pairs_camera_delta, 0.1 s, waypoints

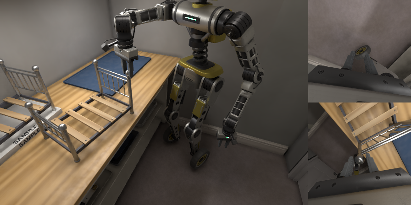R -120 -139 798, 0 79 62, -67 -46 58, 36. L 447 280 1136, 0 79 61, -99 -9 10, 30. Base. Camera 1430, 0 -79 -62

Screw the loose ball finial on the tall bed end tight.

R: position x=+1 y=+0 z=+0 rotation rx=+0.1 ry=-11.9 rz=-9.3 | L: position x=+0 y=+0 z=+0 rotation rx=+0.1 ry=+0.5 rz=+0.3 | base forward=+0 left=+0 turn_left=+0.0
